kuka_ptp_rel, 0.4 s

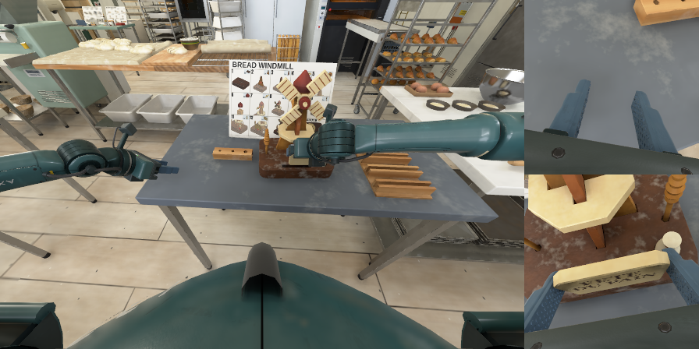R joints 97 41 -105 119 -136 73 89, 528 -137 112, 70 0 -71, 0 -100 0, 99. L joints 105 75 -123 112 -105 27 14, 513 297 66, 62 -35 -70, -50 -86 -1, 44. Torso joints 381. Base. Head 0 46. Camera 110 0 449, 69 0 -72, 0 -100 0

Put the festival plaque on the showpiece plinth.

R: PTP_REL {A1 -1.82, A2 -3.69, A3 -0.02, A4 -3.72, A5 -0.96, A6 -0.46, A7 0.43}
R: GRIP(89.6)
L: PTP_REL {A1 -0.03, A2 0.00, A3 -0.02, A4 -0.04, A5 0.05, A6 -0.05, A7 -0.06}
